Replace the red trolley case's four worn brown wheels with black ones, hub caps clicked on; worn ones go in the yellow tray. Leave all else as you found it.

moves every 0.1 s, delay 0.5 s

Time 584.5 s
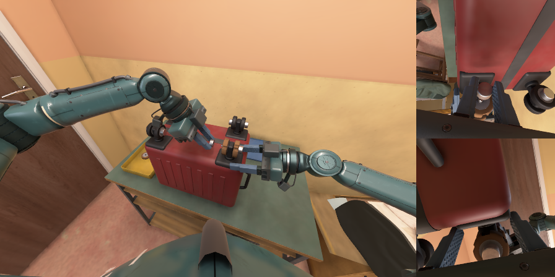C541 R520581322408524531468499405068e628565257 L503573328555584506531473591021e403541301 E502541

hold
hold
R500500500
hold
R501495500 L498500501
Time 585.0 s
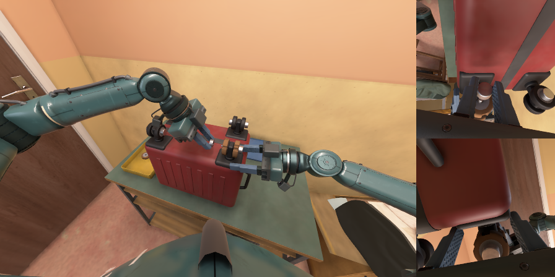C541 R520581322408523532467500405077e629565257 L503573328555583506531473591021e403541301 E502541

R503485498 L496499501
R504479498499500497500 L494499502
R504480498499500493500 L494499501
R503483499498501489500e504474507 L493498502
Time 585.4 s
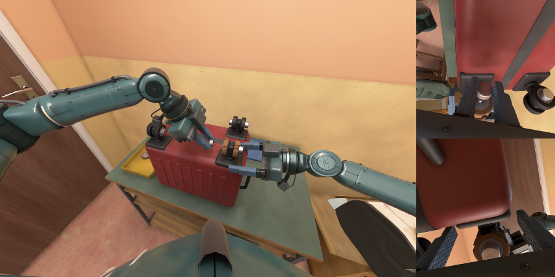C541 R520581322408523532467500406088e629565257 L503573328555583506531473591021e403541301 E502541

R502484499498502487500e500475511 L492497502
R500482499498502483500e498478516 L490495502
R498482500497502479500e493480525 L488493502
R495482501496502477500 L485489503
